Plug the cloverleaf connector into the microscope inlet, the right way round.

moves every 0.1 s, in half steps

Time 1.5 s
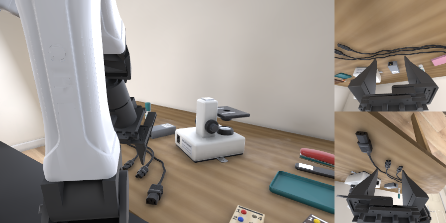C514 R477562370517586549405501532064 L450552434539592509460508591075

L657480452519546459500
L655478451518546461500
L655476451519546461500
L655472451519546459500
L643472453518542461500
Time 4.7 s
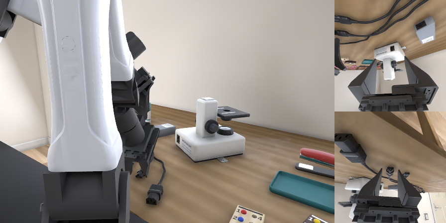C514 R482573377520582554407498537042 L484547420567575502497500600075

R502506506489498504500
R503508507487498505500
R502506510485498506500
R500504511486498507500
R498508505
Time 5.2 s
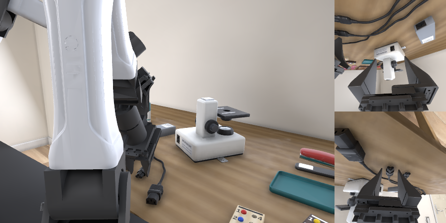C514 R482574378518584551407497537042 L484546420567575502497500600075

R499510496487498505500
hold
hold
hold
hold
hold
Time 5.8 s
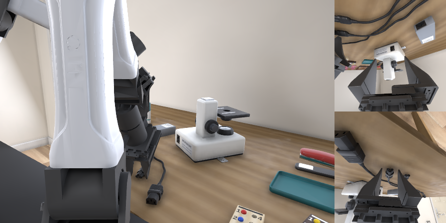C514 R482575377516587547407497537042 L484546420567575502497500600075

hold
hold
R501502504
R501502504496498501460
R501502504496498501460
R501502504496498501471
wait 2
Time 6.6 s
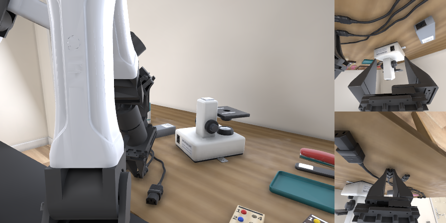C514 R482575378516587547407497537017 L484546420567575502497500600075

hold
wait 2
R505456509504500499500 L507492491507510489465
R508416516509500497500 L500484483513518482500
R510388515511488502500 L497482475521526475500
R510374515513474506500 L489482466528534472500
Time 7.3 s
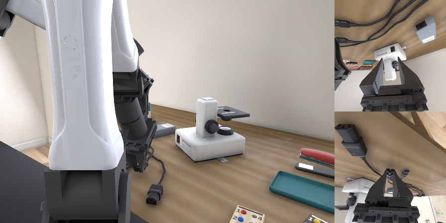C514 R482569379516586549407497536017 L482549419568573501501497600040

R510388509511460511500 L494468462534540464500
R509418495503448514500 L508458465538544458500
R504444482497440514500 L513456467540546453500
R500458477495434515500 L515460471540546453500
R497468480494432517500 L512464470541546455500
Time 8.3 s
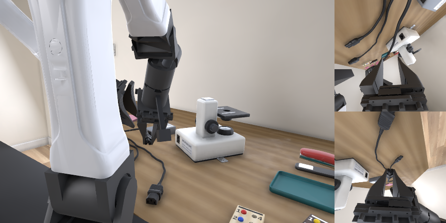C514 R488552378478585548403482486017 L477549409586551490534460585040

L506456470542544452500
L504460475543544454500
R488490492499480509500 L498478473540544457500
L496496472537546463500
L494498468537546463500
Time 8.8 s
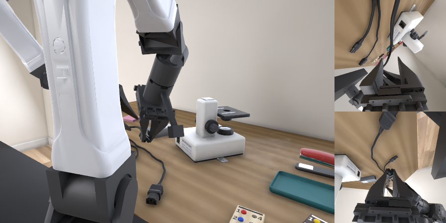C514 R486551376468584544406478473017 L476549405590539480541440568040

L496498465537546463500
L494500466537546463500
L491498465538544464500
L489494464539546462500
L489490464539546462500
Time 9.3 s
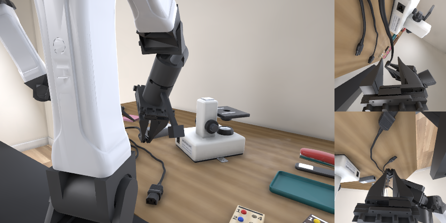C514 R486551376467584543407478472017 L474550401590530467543425550040

L489490464538546460500
L487492464538546460500
L484494463539546462500
L486492463539546462500
L492484462540546459500
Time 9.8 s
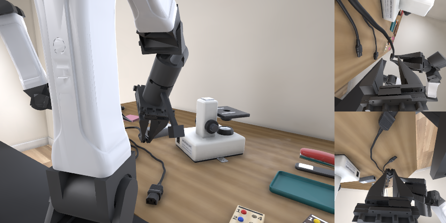C514 R486551376467584543407478472017 L472550396585521452536410524040

L502478461540544457500
L521484454532534465500
L540490447
L545490453516516479500
L540486464
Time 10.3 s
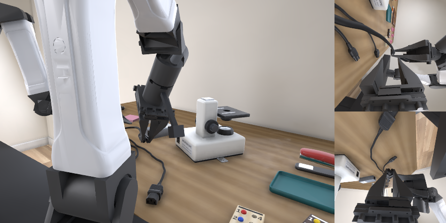C514 R486551376467584543407478472017 L475549388579517441526404506040

L528486479
R500494506
hold
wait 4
L530500493504496492500
L548506484505494490500
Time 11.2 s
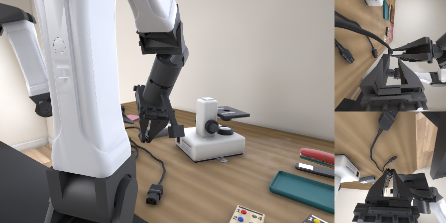C514 R486551376467584543407478472017 L477548387578516440524403505040

L559508476505492490500
L559508469
L552510472503492497500
L544512479500494500500
L534512489501494502500
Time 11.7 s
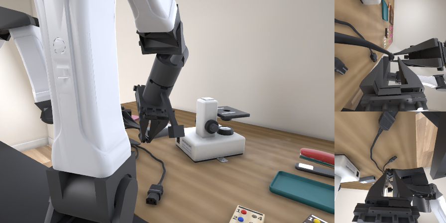C514 R486551376467584543407478472017 L484550381579515441521402503040

hold
hold
hold
L506516500498498505460
hold
hold
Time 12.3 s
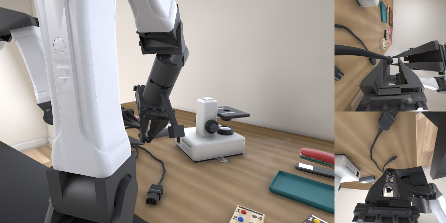C514 R486551376467584543407478472017 L486550381581515443520402503040

hold
hold
hold
hold
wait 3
R500494506501498502521
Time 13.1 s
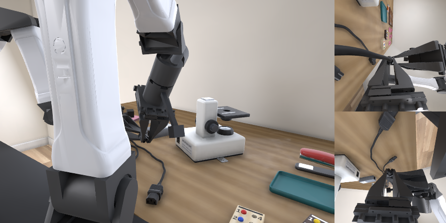C514 R486551376467584543407477472017 L486550381581515443520402503015

hold
hold
hold
R504480500504498500500
R513452495508498499500
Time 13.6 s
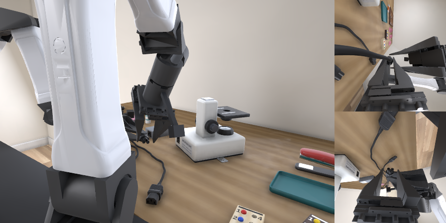C514 R486550376467584543407478472038 L486550381580515443521402503015

R522426483510498498500
R530402472
R532392465
R526402460508496499500
R515428460
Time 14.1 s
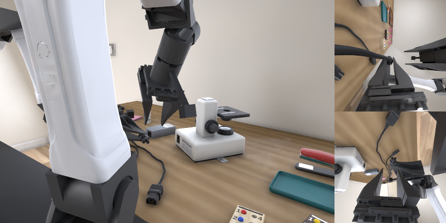C514 R492537373470582549406482472038 L486550381580515443521402503015

R504456464
R497474474
hold
hold
hold
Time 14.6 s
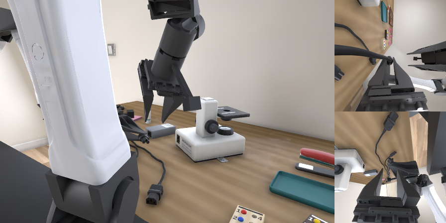C514 R492536369468583545406479471038 L486550381580515443521402503015

hold
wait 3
R509488497506508498500 L501494504494492502500
R520494490503518497500 L496478508487486500500
R529496485500530496500 L496472517478478504500
R535502480499540496500 L496470523470470507500
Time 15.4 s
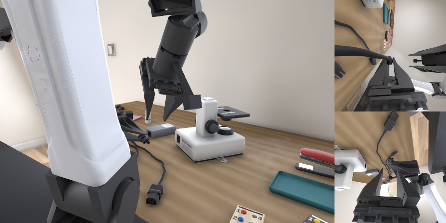C514 R493534368470583548405480475038 L486551382582515445524403508015

R540510476492546496500 L498464529464464507500
R543512478490550497500 L504458535460460508500
R544510481490554497500 L506466538457456512500
R544508481490554497500 L505476541455454517500
R544508481490554497500 L512472543454454515500
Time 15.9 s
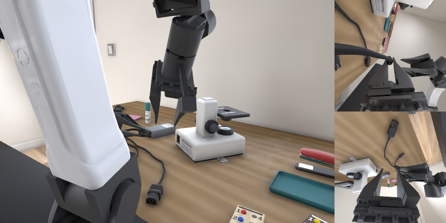C514 R499536364482586549402480500038 L486549386590513459528409531015

R544508479490552497500 L518466542454454513500
R541508483493548498500 L518468542454454513500
R535508485495540498500 L516472543454454513500
R526506488497532497500 L515472541454454513500
L511474541454454513500
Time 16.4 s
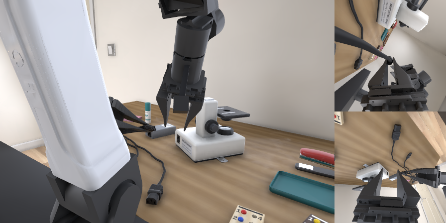C514 R504537362492588547404480521038 L488548392596514476526421556015

L508478540454454515500
L508482540454454515500
L508486540454454515500
L507488540453454517500
R506502498 L505492547453454517500
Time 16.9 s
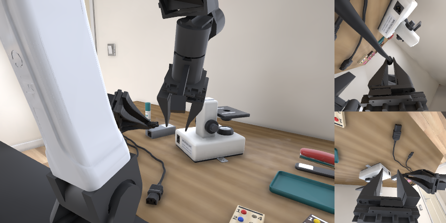C514 R505537362494588547405481524038 L488548397598520493518438576015

L501496553453452517500
L501496553453452517500
L500502551453452517500
L497520548455450521500
L494538547453450524500
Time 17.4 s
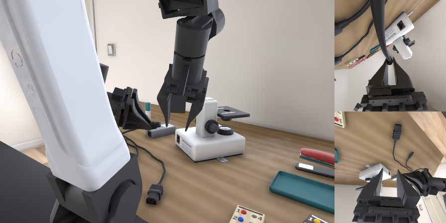C514 R505537362494588547405481525038 L489550403595530508506458591015

L492548546454450526500
L491554544452452526500
L489560545453452528500
L489564545453452528500
L486564544453452528500
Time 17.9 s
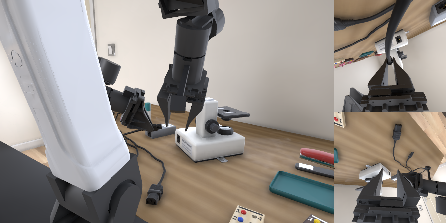C514 R505537362494588547405481525038 L489555409588543519489479597015

L486560542453452528500
L489558540454452526500
L493556539456454525500
L511560536462462523500
L530566534469472520500
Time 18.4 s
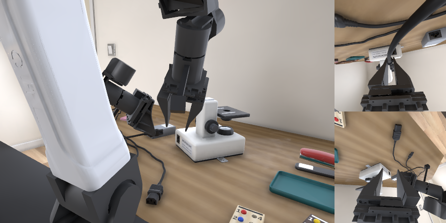C514 R505537362494588547405481525038 L491560415579556526470498595015

L540564532
L541558530488490513500
L527546522
L514532516
hold
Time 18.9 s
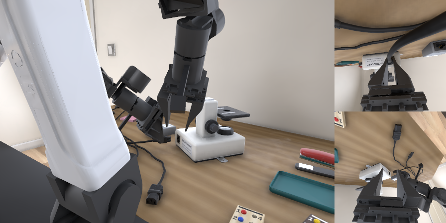C514 R505537362494588547405481525038 L496567418574561526465502594015

hold
hold
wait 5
L507512508496498501500
L515514511494496502500
L520514514493496503500
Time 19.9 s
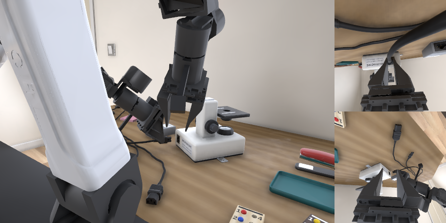C514 R505537362494588547405481525038 L497567419574562526465502594015

L523516515
L520516514493496503500
L515518511
L512518508493496505500
L509520507
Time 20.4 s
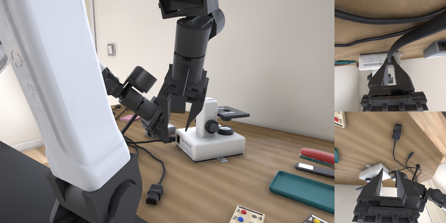C514 R505537362494588547405481525038 L500568420574562526464504593015

hold
L505516507
hold
hold
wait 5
L507518508499498503500
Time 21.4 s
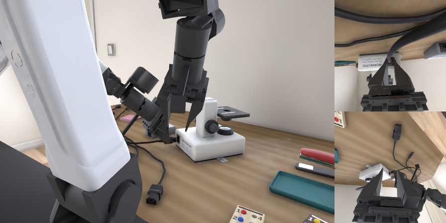C514 R505537362494588547405481525038 L501568420573563526463505593015

L512522510
L515524511
L515524511
L512522510
L513512512501498502500
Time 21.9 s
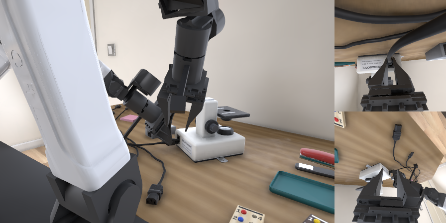C514 R505537362494588547405481525038 L503570421573563526463505593015

L521488516502498493500
L533458520504496483500
L548420527507496472500
L563384532511496460500
L573360535512496453500
L582340538514494446500
L590324541516494441500
L597318543517494436500
L592348540515494443500
L584384537514494452500
L582404538513494455500
L582416538512494457500
L580422538511494460500
L575430536510494464500
L564444529508496469500
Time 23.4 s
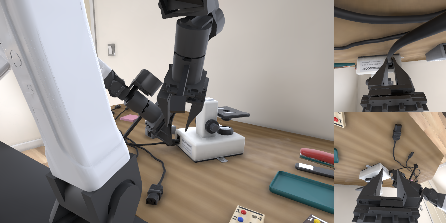C514 R505537362494588547405481525038 L503570421572564526462504593015

L551462523506496476500
L539480518504498483500
L528494513503498490500
L526496514
L526496514
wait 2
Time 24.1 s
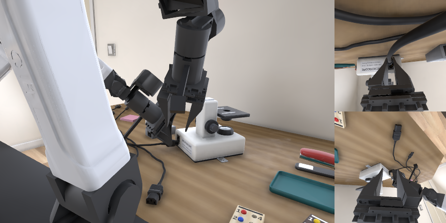C514 R505537362494588547405481525038 L503571421572565526463504593015

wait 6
L505476502506500487500
L486464490509502484500
L473454485
L461448482
L482452496507500489500
L512462510503500490500
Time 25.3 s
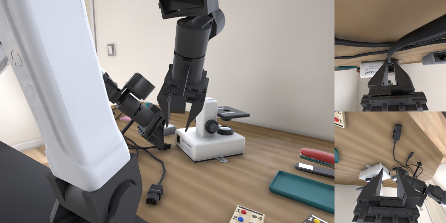C514 R505537362494588547405481525038 L496572418571565526463504593015

L530476519502500493500
L529490519
L530492517502502499500
L522504513501502502500
L508518510
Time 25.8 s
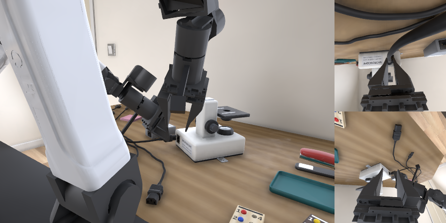C514 R505537362494588547405481525038 L501566420575560527463505593015

hold
hold
hold
hold
hold
hold
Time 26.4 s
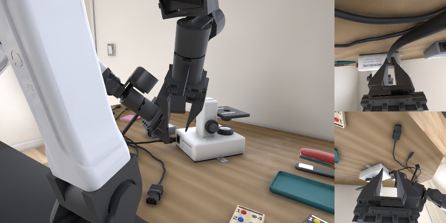C514 R505537362494588547405481525038 L501568420574562526463504593015

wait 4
L507510508501500502500
L514508508500500500500
L516508509
L516510509
L514514510500500500500
L512512508500500500500
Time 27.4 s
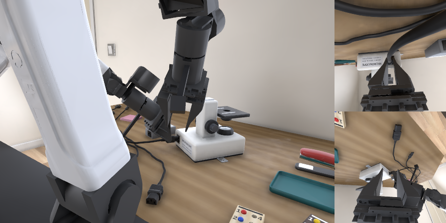C514 R505537362494588547405481525038 L502568421575561526463504593015

L519492512502500493500
L532464516505498485500
L547424523509498473500
L562388528511498462500
L569364532513498455500
L577346535515496448500
L586328536516496441500
L591320539517496438500
L586352536516496445500
L579388535513496455500
L577408533512496457500
L577422533512496459500
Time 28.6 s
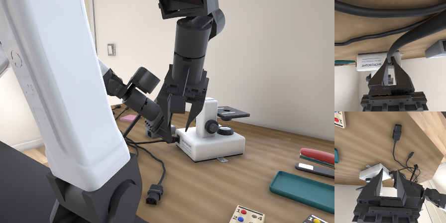C514 R505537362494588547405481525038 L503567421575561527463504593015

L574428532511496462500
L569434530511498466500
L553448523507498474500
L536466516504500483500
L525484510504500492500
L517498504501500497500
L514502503500500500500
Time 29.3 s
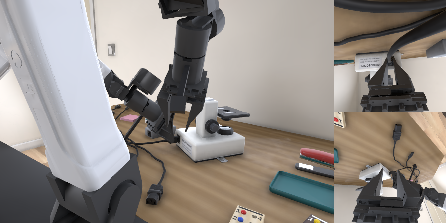C514 R505537362494588547405481525038 L505568422575560527463504593015

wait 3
L533476513505498485500
L553446521507496474500
L573412530511496460500
L594376540516494445500
L612338548519492431500
L627300559522490417500
